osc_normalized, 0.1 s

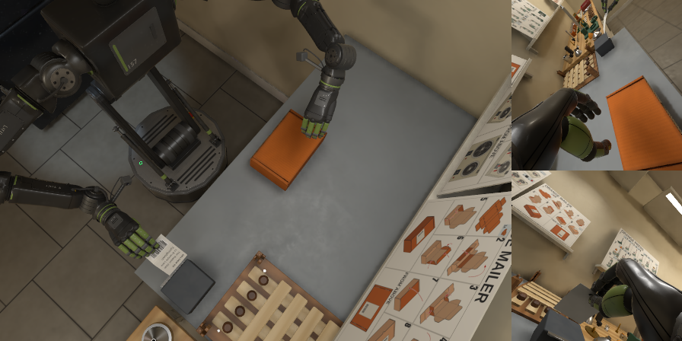R 478 -375 989, 87 3 -50, 50 2 87, 0, tips 15 43 124, 21 53 125, 4 53 125, -12 51 120, -27 51 109. L 579 199 1014, 10 -3 -99, -25 97 -5, 46, tips 15 -16 124, 21 -77 126, 4 -77 125, -13 -78 122, -27 -80 110. Base. Camera 744 -291 1982, -19 26 -95, 75 66 3

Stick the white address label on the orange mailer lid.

[0.025, 0.166, 0.006, 0.000, 0.000, 0.000, 0.99, 0.000, 0.000, 0.000, 0.000, 0.000, 0.000, 0.000, 0.000, 0.000, 0.000, 0.000, 0.000, 0.000, 0.000, 0.000, -0.034, 0.083, -0.079, 0.042, 0.070, 0.100, 0.15, 0.000, -0.009, 0.000, 0.000, 0.000, 0.000, 0.000, 0.000, 0.000, 0.000, 0.000, 0.000, 0.000, 0.007, 0.000, 0.000, 0.000, 0.000]
